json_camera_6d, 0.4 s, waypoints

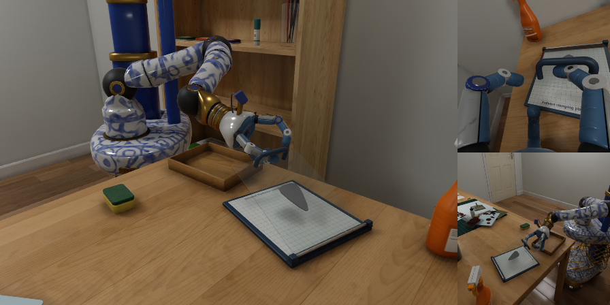R 110 3 686, 78 51 -36, -57 82 -6, 41, tips 0 -25 136, 37 20 145, -16 10 108. Camera 362, -1 -92 -39
{"arm": {"position": [0.110, 0.003, 0.686], "rotation": [-0.264, -0.254, -0.930, -0.567, 0.821, -0.064], "gripper": 0.041, "thumb": [0.000, -0.025, 0.136], "index": [0.037, 0.020, 0.145], "middle": [-0.016, 0.010, 0.108]}}

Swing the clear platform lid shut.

{"arm": {"position": [0.113, 0.016, 0.696], "rotation": [-0.450, -0.069, -0.891, -0.591, 0.771, 0.238], "gripper": 0.047, "thumb": [0.000, -0.025, 0.136], "index": [0.044, 0.026, 0.147], "middle": [-0.016, 0.010, 0.109]}}
